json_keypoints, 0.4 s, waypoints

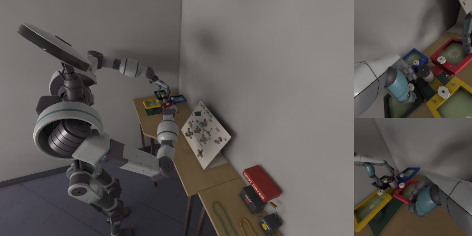R 595 362 93, -24 70 -68, 94 33 0, 0, tips 26 43 152, 31 72 155, 8 56 79. L 638 591 114, -2 -1 -100, -98 21 2, 39, tips 8 -28 152, 34 -85 155, 16 -90 156. Base. Camera 201 -827 1019, 30 72 -62, 93 -36 3
{"right": {"points": [624.0, 278.4, 174.4, 585.5, 358.8, 93.3, 604.8, 365.5, 93.4], "thumb": [26.3, 43.2, 152.4], "index": [30.6, 71.9, 155.3], "middle": [8.5, 56.2, 78.7]}, "left": {"points": [640.4, 591.4, 234.0, 609.4, 596.7, 114.5, 667.1, 584.4, 113.6], "thumb": [8.2, -28.2, 152.2], "index": [33.7, -84.7, 154.8], "middle": [15.6, -90.4, 155.8]}, "base": [0.0, 0.0, 0.000]}

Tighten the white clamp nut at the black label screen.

{"right": {"points": [621.9, 281.6, 173.1, 582.3, 362.2, 92.9, 601.1, 369.0, 92.9], "thumb": [27.2, 70.3, 140.8], "index": [28.9, 44.0, 142.9], "middle": [8.7, 55.4, 79.0]}, "left": {"points": [641.1, 604.7, 234.5, 619.0, 598.8, 114.7, 661.1, 610.6, 114.4], "thumb": [28.3, -35.2, 153.3], "index": [33.6, -84.8, 154.8], "middle": [6.7, -74.4, 150.7]}, "base": [-0.1, 0.0, 0.000]}
